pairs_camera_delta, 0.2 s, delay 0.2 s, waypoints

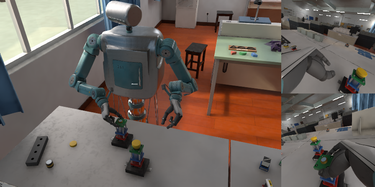R -120 161 1254, 80 59 9, -31 53 -79, 34, tips 15 12 124, 15 77 125, 6 45 63. L 128 156 1122, -61 79 -4, -59 -43 69, 11, tips 15 -28 124, 15 -66 125, 6 -44 74. Base. Camera 1770, -4 -83 -55

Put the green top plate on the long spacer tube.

R: position x=+0 y=+4 z=+3 grip=-15 thumb thumb_x=+2 thumb_y=+24 thumb_z=-4 index index_x=+2 index_y=-23 index_z=-5 middle middle_x=+0 middle_y=+0 middle_z=+0 | L: position x=+0 y=+0 z=+0 grip=-1 thumb thumb_x=+0 thumb_y=+0 thumb_z=+0 index index_x=+0 index_y=+0 index_z=+0 middle middle_x=-1 middle_y=+0 middle_z=-1 | base forward=+0 left=+0 turn_left=+0.0
